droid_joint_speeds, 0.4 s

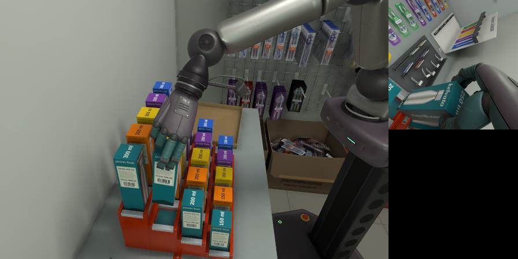R joints -15 40 -11 71 47 44 -100, 703 167 345, 36 -13 -92, 30 96 -1, 47, tips 15 14 124, 23 77 125, 6 77 125, -10 43 56, -22 42 51. Torso joints 798. Base. Camera 731 596 721, -16 -80 -59, -98 18 1

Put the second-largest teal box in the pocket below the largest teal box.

[0.10, 0.18, 0.11, 0.09, 0.17, -0.21, -0.29, 0.66, 0.000, 0.000, 0.000, 0.000, 0.000, 0.000, 0.000, 0.000, 0.000, 0.000, 0.000, 0.000, 0.000, 0.000, 0.000, -0.001, 0.000, 0.000, 0.000]
